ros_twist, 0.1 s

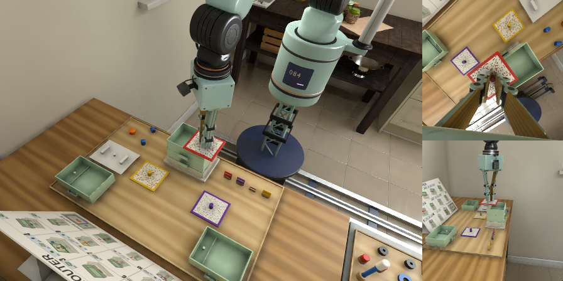R 826 -145 209, 1 1 -100, -71 -70 -2, 13. Base. Camera 1316 78 784, -63 -26 -73, -47 88 9

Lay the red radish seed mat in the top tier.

twist: {linear: {x: -0.090, y: -0.207, z: 0.029}, angular: {x: 0.00, y: 0.00, z: 0.00}}
gripper: {position: 0.008}
cmd_vel: {linear: {x: 0.000, y: 0.000}, angular: {z: 0.00}}
